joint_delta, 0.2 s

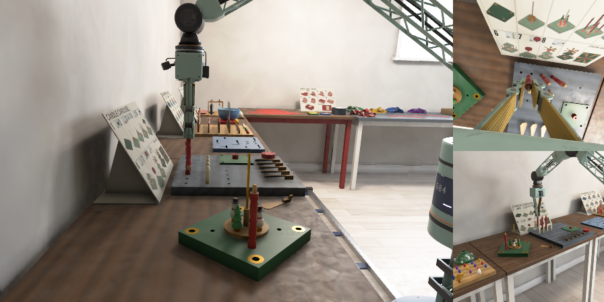R joints 3 51 69 0 60 -4, 997 -42 197, 1 1 -100, 2 -100 -1, 17. Torso joints 149. Camera 917 1035 381, -4 -97 -22, -100 3 3

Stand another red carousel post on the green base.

R478472535498497523493
